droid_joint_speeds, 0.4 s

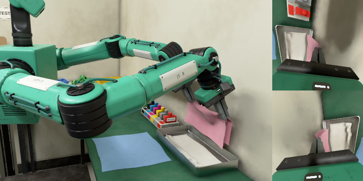R joints 90 48 -76 79 77 -76 -71, 778 -344 174, 49 10 -87, -84 -19 -50, 2. L joints 105 -13 -100 53 79 -82 -11, 732 -157 174, 49 12 -86, 84 19 50, 3. Torso joints 503. Base. Camera 409 -997 428, 12 96 -25, 99 -11 2

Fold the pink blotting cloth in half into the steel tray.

[-0.07, 0.03, 0.01, 0.06, -0.05, 0.11, 0.04, 0.97, -0.03, 0.01, -0.04, 0.06, -0.08, 0.06, 0.05, 0.98, 0.000, 0.000, 0.000, 0.000]
